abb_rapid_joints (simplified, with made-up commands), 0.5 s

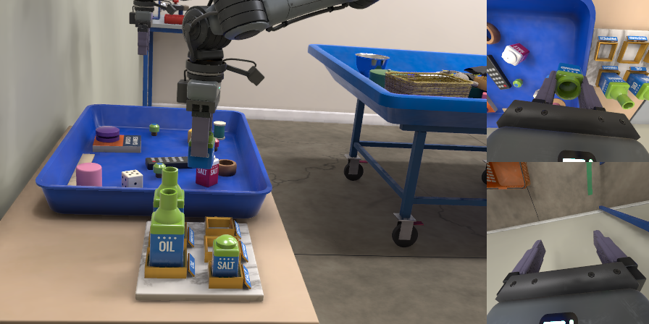R joints -1 -1 39 93 -15 -92 -24, 350 -469 167, 0 0 -100, 0 100 0, 94. L joints -31 14 32 103 -73 -62 40, 182 430 135, 1 0 -100, 14 99 0, 43. Torso joints 713. Base. Camera 220 1375 441, -12 -94 -33, -99 10 8
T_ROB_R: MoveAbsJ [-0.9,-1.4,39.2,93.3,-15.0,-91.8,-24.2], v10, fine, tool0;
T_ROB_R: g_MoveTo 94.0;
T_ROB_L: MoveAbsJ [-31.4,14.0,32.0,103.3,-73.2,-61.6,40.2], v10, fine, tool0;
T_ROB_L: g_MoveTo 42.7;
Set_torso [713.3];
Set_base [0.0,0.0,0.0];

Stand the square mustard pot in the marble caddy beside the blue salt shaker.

T_ROB_R: MoveAbsJ [-0.9,-1.3,39.1,93.2,-15.0,-91.7,-24.2], v10, fine, tool0;
T_ROB_L: MoveAbsJ [-29.6,22.8,40.6,86.3,-69.7,-52.2,31.6], v300, fine, tool0;
T_ROB_L: g_MoveTo 33.1;
Set_base [0.1,0.0,0.0];
